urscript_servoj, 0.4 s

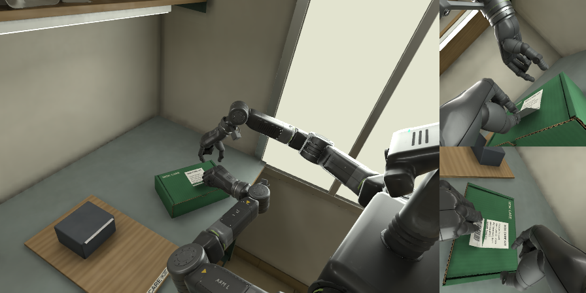R joints 81 29 -65 68 77 -77 -12, 607 -150 974, -10 -13 -99, 67 72 -17, 30, tips 15 16 124, 15 78 125, 6 43 74, -10 40 66, -22 39 59. L joints 62 2 -84 93 -21 -96 78, 547 -70 951, 67 16 -73, -74 0 -68, 0, tips 14 -38 124, 17 -48 125, 6 -44 67, -10 -41 60, -22 -40 55. Torso joints 290. Base. Camera 83 468 1621, 51 -64 -58, -71 -69 14
servoj([1.4104, 0.4981, -1.1306, 1.1941, 1.3505, -1.3424, -0.2066]) # right
rq_move(175) # right
set_thumb([0.015, 0.016, 0.124]) # right
set_index([0.015, 0.078, 0.125]) # right
set_middle([0.006, 0.043, 0.074]) # right
set_ring([-0.010, 0.040, 0.066]) # right
set_little([-0.022, 0.039, 0.059]) # right
servoj([1.0789, 0.0338, -1.4591, 1.6176, -0.3675, -1.6759, 1.3655]) # left
rq_move(255) # left
set_thumb([0.014, -0.038, 0.124]) # left
set_index([0.017, -0.048, 0.125]) # left
set_middle([0.006, -0.044, 0.067]) # left
set_ring([-0.010, -0.041, 0.060]) # left
set_little([-0.022, -0.040, 0.055]) # left
set_torso([0.290])
set_base([0.000, 0.000, 0.0000])

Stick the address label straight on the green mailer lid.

servoj([1.3869, 0.4228, -1.1512, 1.1756, 1.3027, -1.3061, -0.1542]) # right
set_thumb([0.015, 0.016, 0.125]) # right
set_ring([-0.010, 0.041, 0.066]) # right
set_little([-0.022, 0.040, 0.059]) # right
servoj([1.0790, 0.0323, -1.4596, 1.6159, -0.3674, -1.6753, 1.3659]) # left
set_thumb([0.017, -0.043, 0.123]) # left
set_index([0.017, -0.045, 0.124]) # left
set_middle([0.006, -0.044, 0.066]) # left
set_ring([-0.010, -0.042, 0.058]) # left
set_little([-0.022, -0.041, 0.053]) # left
set_base([0.000, 0.000, -0.0001])
